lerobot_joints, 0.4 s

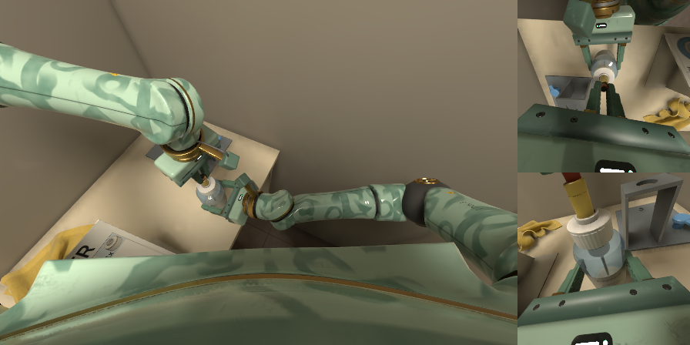R joints 43 24 -96 105 -15 -28 71, 325 118 62, 36 86 -37, 92 -38 0, 68. L joints 97 34 -105 132 110 -98 0, 324 119 185, 5 5 -100, -78 62 -1, 11. Torso joints 390. Base. Camera 113 -3 587, 47 -2 -88, -4 -100 0
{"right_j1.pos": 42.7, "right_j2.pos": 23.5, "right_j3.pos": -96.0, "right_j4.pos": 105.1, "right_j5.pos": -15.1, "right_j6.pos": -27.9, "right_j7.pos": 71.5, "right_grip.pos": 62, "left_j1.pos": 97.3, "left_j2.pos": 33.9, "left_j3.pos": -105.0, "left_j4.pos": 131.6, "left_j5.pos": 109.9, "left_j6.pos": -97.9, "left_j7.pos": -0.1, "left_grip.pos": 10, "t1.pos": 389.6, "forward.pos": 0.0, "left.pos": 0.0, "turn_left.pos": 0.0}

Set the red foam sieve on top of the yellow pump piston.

{"right_j1.pos": 42.7, "right_j2.pos": 23.5, "right_j3.pos": -96.0, "right_j4.pos": 105.1, "right_j5.pos": -15.0, "right_j6.pos": -28.0, "right_j7.pos": 71.5, "right_grip.pos": 57, "left_j1.pos": 96.0, "left_j2.pos": 35.2, "left_j3.pos": -104.1, "left_j4.pos": 131.3, "left_j5.pos": 109.6, "left_j6.pos": -96.5, "left_j7.pos": -2.2, "left_grip.pos": 9, "t1.pos": 389.6, "forward.pos": 0.0, "left.pos": 0.1, "turn_left.pos": 0.0}
